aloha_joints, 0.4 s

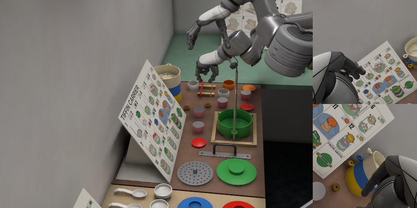R joints 62 41 -65 111 27 -97 71, 685 -133 148, 10 -27 -96, 99 0 10, 11, tips 15 31 134, 16 70 135, 7 47 80, -11 43 71. L joints 99 51 -69 112 73 -89 83, 650 63 396, 0 0 -100, -100 0 0, 104, tips 9 10 133, 25 -112 135, 6 -113 135, -11 -113 131. Torso joints 699. Base. Camera 539 1319 950, 21 -82 -53, -98 -20 -7
[1.735, 0.894, -1.197, 1.963, 1.282, -1.562, 1.443, 1.00, 0.009, 0.010, 0.133, 0.025, -0.112, 0.135, 0.006, -0.113, 0.135, -0.011, -0.113, 0.131, 1.087, 0.707, -1.142, 1.941, 0.479, -1.694, 1.232, 0.10, 0.015, 0.031, 0.134, 0.016, 0.070, 0.135, 0.007, 0.047, 0.080, -0.011, 0.043, 0.071, 0.699, 0.000, 0.000, 0.000]

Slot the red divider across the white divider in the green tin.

[1.734, 0.894, -1.197, 1.963, 1.282, -1.562, 1.443, 1.00, 0.009, 0.010, 0.133, 0.025, -0.112, 0.135, 0.006, -0.113, 0.135, -0.011, -0.113, 0.131, 1.033, 0.821, -1.197, 1.846, 0.414, -1.550, 1.141, 0.10, 0.015, 0.032, 0.134, 0.016, 0.070, 0.136, 0.007, 0.047, 0.080, -0.011, 0.043, 0.071, 0.699, 0.000, 0.000, 0.000]
